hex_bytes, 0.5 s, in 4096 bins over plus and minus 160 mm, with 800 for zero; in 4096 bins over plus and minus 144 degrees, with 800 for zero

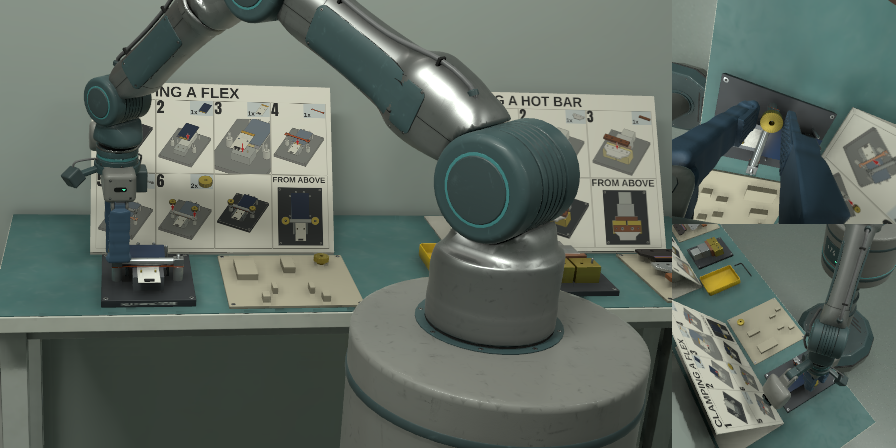R -301 665 1637, -2 100 8, -26 -8 96, 32. Camera 727, 2 34 94, 100 -7 0

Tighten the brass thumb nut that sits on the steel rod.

8AD79A7F77FC84B47BA64
